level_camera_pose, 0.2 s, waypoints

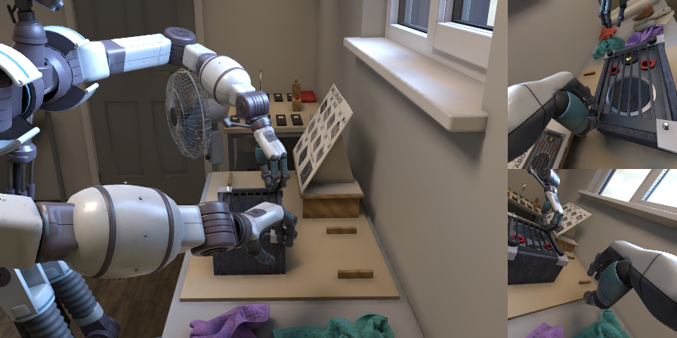R 36 552 925, 32 88 34, 60 -47 65, 36, tips 21 29 153, 34 86 155, 9 86 154. L 40 582 1357, 3 100 -2, -57 3 82, 13, tips 23 -41 152, 33 -75 154, 8 -75 154. Base. Camera 1588, -1 37 93, 100 3 0
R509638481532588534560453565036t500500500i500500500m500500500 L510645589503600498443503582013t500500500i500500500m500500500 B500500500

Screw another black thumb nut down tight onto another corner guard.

R509638481532589533560454565037t500499500i500501500m500501501 L510645589501600497457503590000t500485495i498508497m500509496
